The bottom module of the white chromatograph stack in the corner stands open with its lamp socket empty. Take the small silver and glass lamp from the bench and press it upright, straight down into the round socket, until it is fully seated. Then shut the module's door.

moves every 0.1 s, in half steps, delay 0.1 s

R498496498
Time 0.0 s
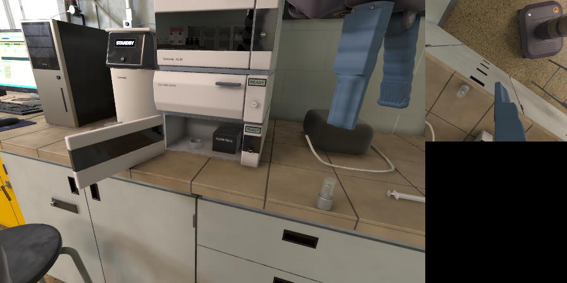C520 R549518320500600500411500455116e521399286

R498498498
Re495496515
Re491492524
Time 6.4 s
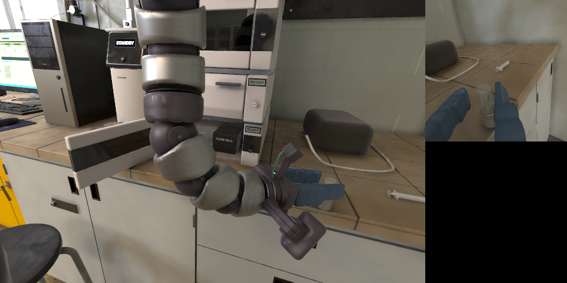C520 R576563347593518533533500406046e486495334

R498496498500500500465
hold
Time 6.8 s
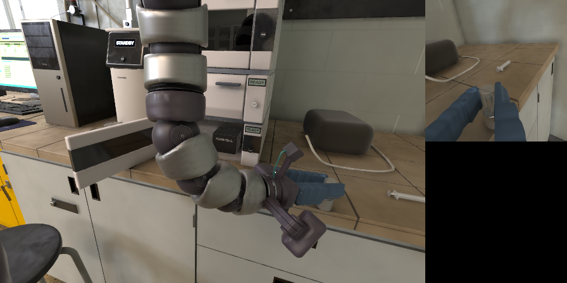C520 R576563348593518533533500406025e487495334

R500496498
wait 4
R500494498
hold
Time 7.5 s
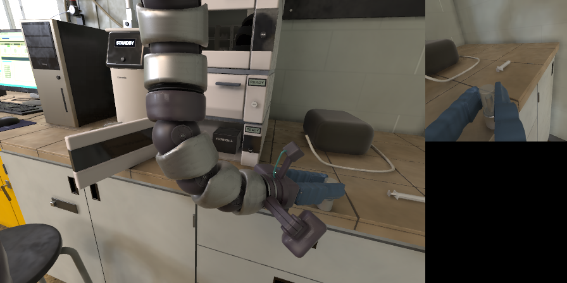C520 R576563348593518533533500406025e487495334

hold
hold
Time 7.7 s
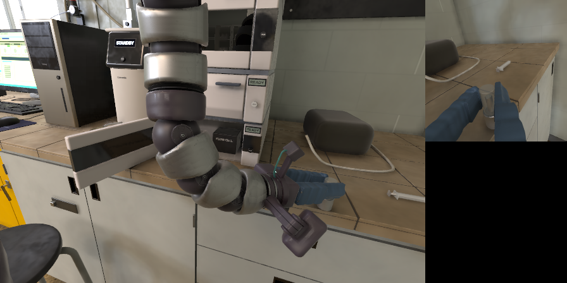C520 R576563348593518533533500406025e487494334

R497484496
R495470497500498498500
R488454502502496498500
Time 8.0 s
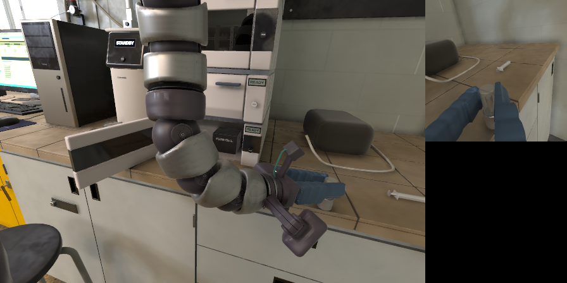C520 R576562348593518533534500406025e486494334

R478448511502494498500
R456462523500488498500e435484503
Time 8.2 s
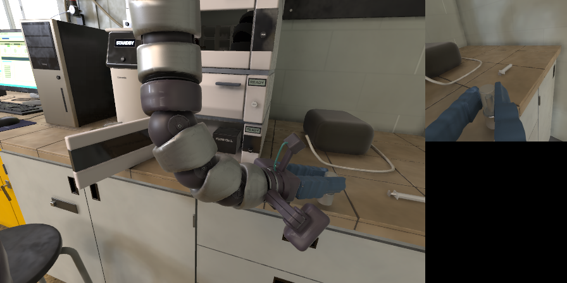C520 R575558348592517535536500407025e483491334

R437480540500482498500e428502498
R421490555502476498500e428512498
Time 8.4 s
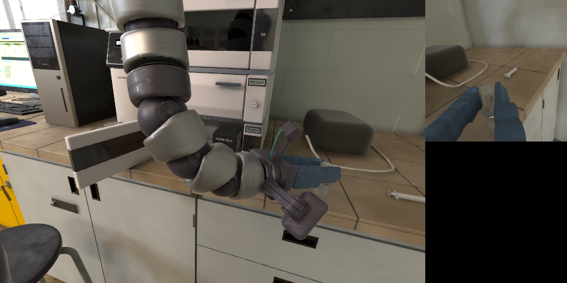C520 R571554351590518539540500408025e476489335

R412494561502470500500e439512502
R409496562500468500500
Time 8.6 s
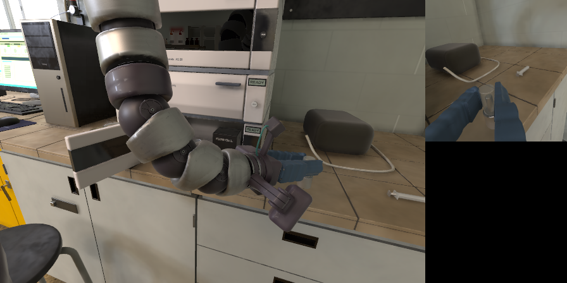C520 R562553357586517547548500412025e467490334

R409496562500468500500
R409496564502468500500
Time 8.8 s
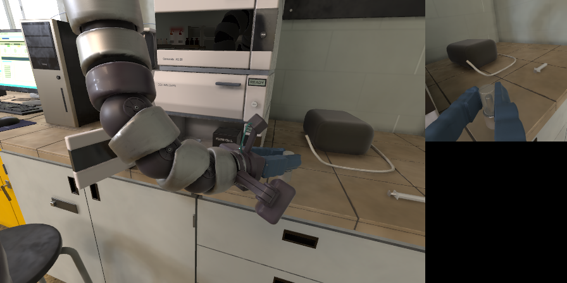C520 R552553364580518557558500419025e461491334

R407496564502468500500e458510496
R409496562502468500500e467504499
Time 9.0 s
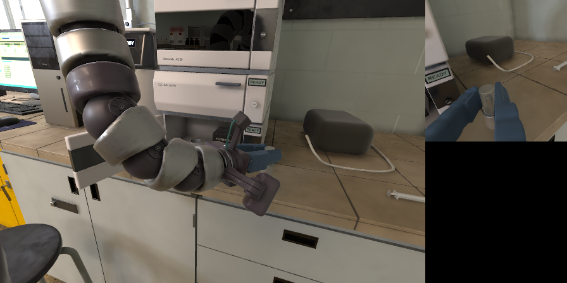C520 R545553369575518564565500424025e454492333

R410498557500470500500e469504496
R417498552500470500500e476502493
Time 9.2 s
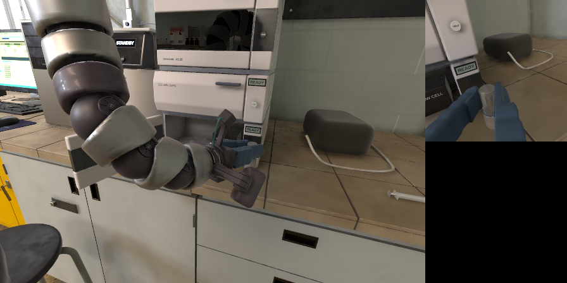C520 R532552378565517574575500434025e450492333

R431496543500476498500e485500499
R453496530500482500500e498498500
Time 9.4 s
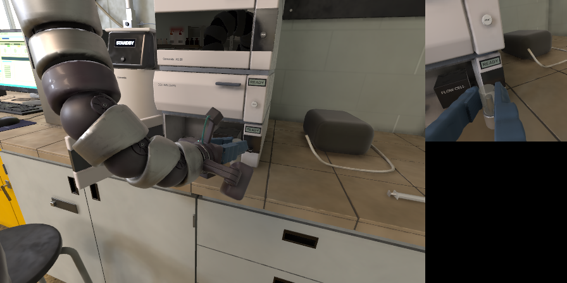C520 R523553384556517581582500443025e447492332

R469496519500488500500e503498504
R485496505
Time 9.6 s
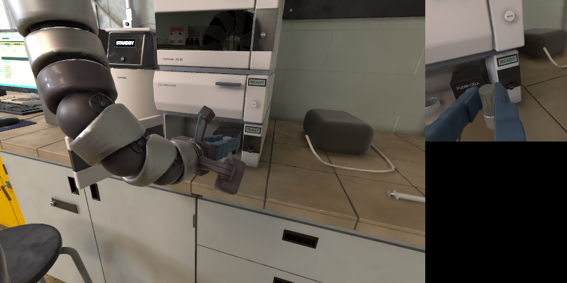C520 R518553387552517584585500448025e446492333

hold
R500496498502500500500
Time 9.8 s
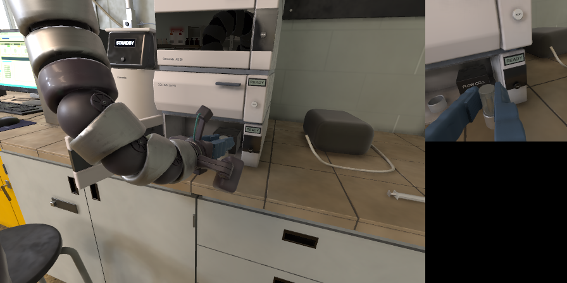C520 R516553389548517586587500451025e446492333

R502496498
hold
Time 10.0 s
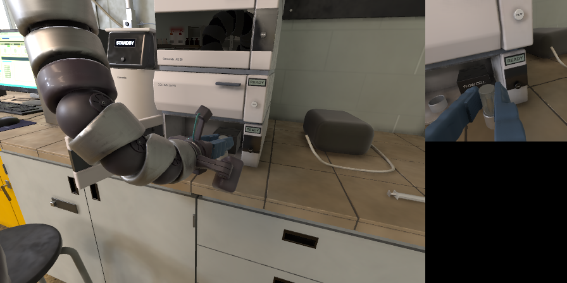C520 R515553389548517586587500451025e446492333

hold
R499494496
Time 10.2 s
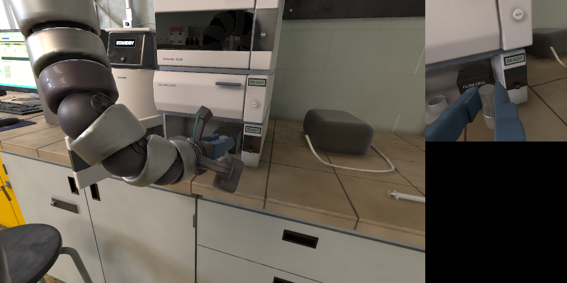C520 R516553389548517586587500451025e446492333

Re492502500
R500494498e485506499
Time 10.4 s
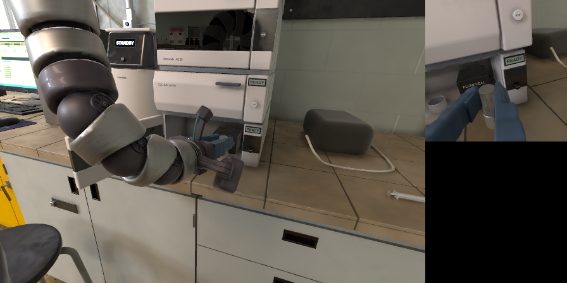C520 R516552389548517586587500451025e446492333

Re484510499
Re482510500
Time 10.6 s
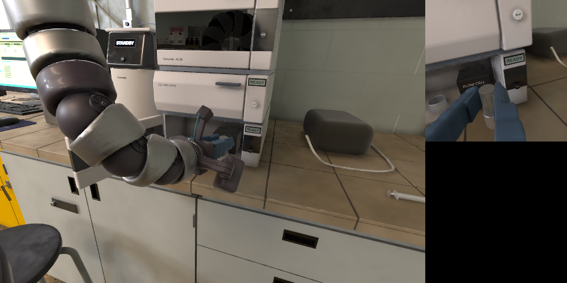C520 R516553389548517586587500451025e445493333

Re482512500
Re481514498
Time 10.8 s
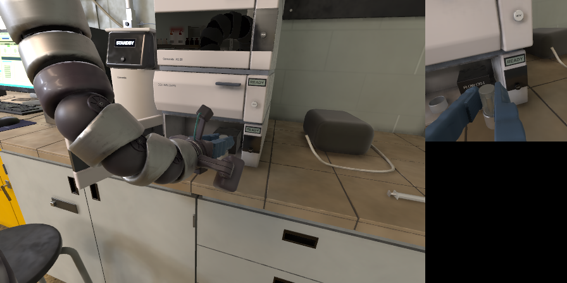C520 R516552389548517586587500451025e443494332

Re483514497
Re485512499
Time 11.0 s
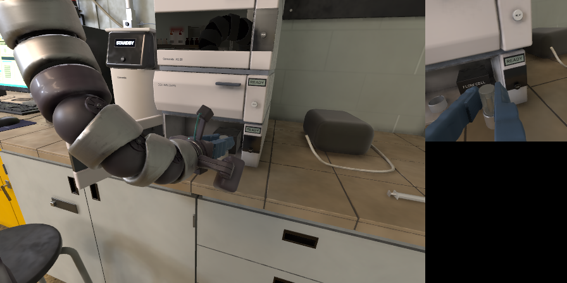C520 R516553389548517586587500451025e441495332

Re488510500
R498496500e490510500
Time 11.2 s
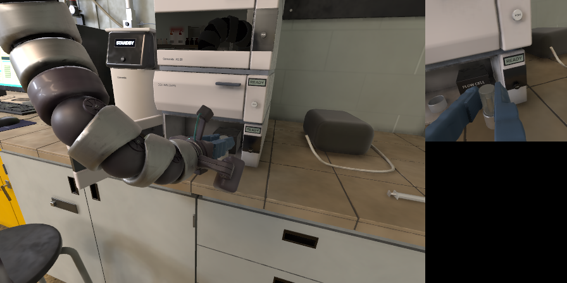C520 R516553389548517586587500451025e440497332

Re492508500
hold
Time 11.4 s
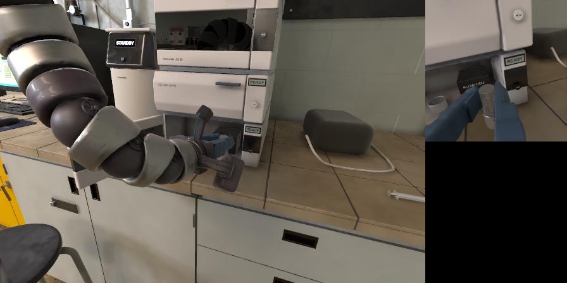C520 R516553389548517586587500451025e438498332

hold
hold
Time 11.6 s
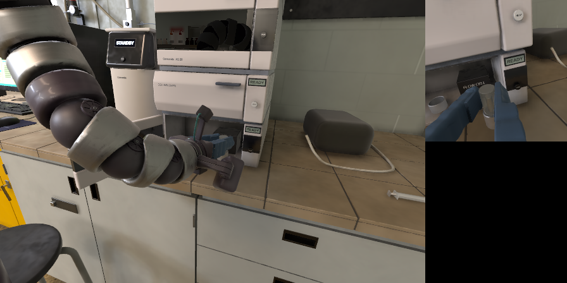C520 R516552389548517586587500451025e438498332

hold
hold
R491496504500498500500
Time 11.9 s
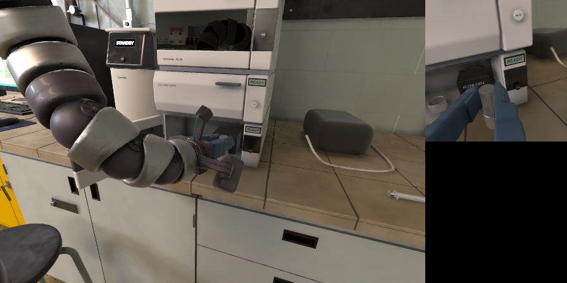C520 R516553389548517586587500451025e438498332

R481496516500496500500
R466496534500494500500
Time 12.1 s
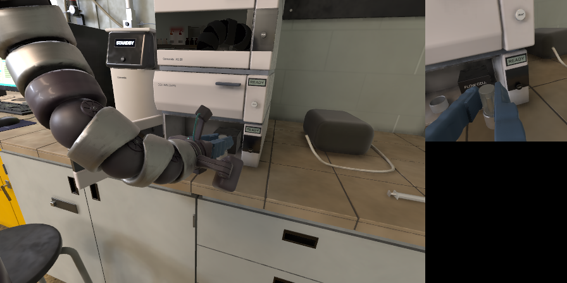C520 R515553390548517586587500451025e438498332

R453496549500490500500
R443496561500488502500e484482503
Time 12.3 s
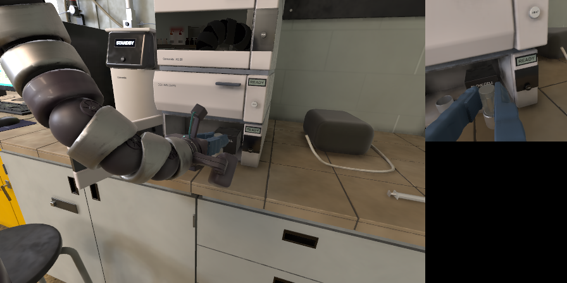C520 R511553395546517587589500454025e436497332

R436494568500484502500e501470516
R438494568498484500500e506468517
